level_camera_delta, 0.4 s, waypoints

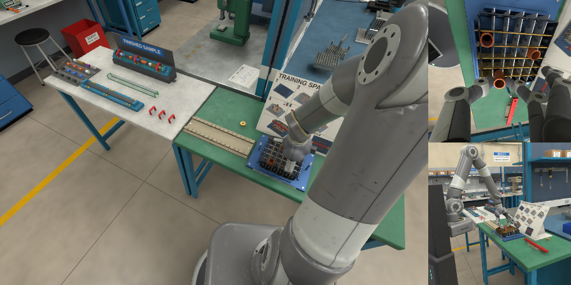R 327 716 420, 23 97 9, 45 -19 87, 18, tips 0 -22 175, 30 94 176, 0 19 177, -30 97 176. Base. Camera 816, 0 81 58, 100 0 0

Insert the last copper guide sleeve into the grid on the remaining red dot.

R497502499500500502486t500509496i500500500m500485495r500500500 B500500500
